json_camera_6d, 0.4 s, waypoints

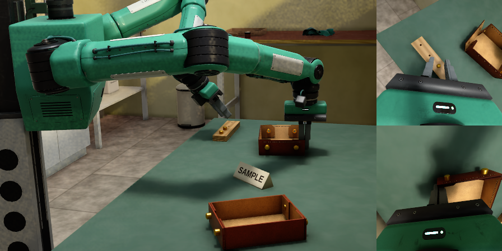R 322 53 1587, 3 96 27, -99 -1 16, 2. L 113 -39 1793, 61 68 40, 39 18 -90, 28. Base. Camera 503, -4 -96 -26
{"right": {"position": [0.322, 0.053, 1.587], "rotation": [-0.153, 0.267, -0.952, -0.988, -0.012, 0.155], "gripper": 0.002}, "left": {"position": [0.113, -0.039, 1.793], "rotation": [0.689, -0.708, 0.156, 0.388, 0.179, -0.904], "gripper": 0.028}, "base": [0.000, 0.000, 0.000]}

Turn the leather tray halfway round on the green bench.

{"right": {"position": [0.321, 0.043, 1.583], "rotation": [-0.150, 0.263, -0.953, -0.988, -0.009, 0.153], "gripper": 0.016}, "left": {"position": [0.113, -0.022, 1.790], "rotation": [0.665, -0.743, 0.070, 0.346, 0.223, -0.911], "gripper": 0.028}, "base": [0.000, 0.000, 0.000]}
